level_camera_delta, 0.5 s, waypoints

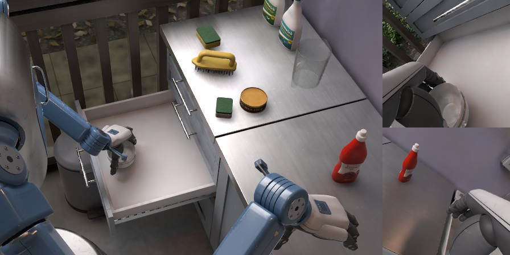R 321 1117 615, 0 100 0, 96 0 27, 136, tips 21 -15 175, 30 148 177, 6 149 178, -18 150 173, -40 147 146. L -213 1703 1285, 2 100 6, -40 6 -91, 136, tips 22 13 176, 30 -147 177, 6 -147 178, -18 -147 173, -40 -146 147. Camera 1748, 3 76 65, 100 -4 0

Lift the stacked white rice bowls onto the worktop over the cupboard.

R500500500500500500500 L500500500500500500496t499499500i500499499m500511500r500511500l500507504
